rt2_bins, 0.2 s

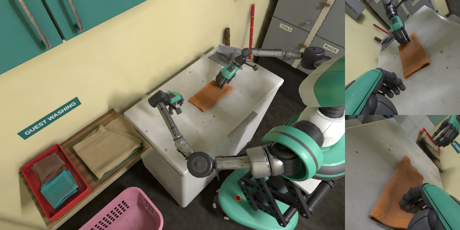R 561 -116 876, 13 8 -99, 1 100 8, 53, tips 15 13 125, 21 81 125, 4 81 125, -13 81 122, -28 83 109. L 567 275 978, 6 -4 -100, -20 98 -5, 54, tips 15 -12 124, 21 -82 125, 4 -82 125, -12 -82 122, -28 -85 109. Base. Camera 39 695 1906, 45 -34 -83, -65 -76 -4

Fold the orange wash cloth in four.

0 128 128 122 128 128 128 122 128 130 128 128 126 128 128 126 128 128 126 128 128 126 128 128 128 128 128 128 128 109 128 128 128 128 128 128 128 128 128 128 128 128 128 128 128 128 128 128
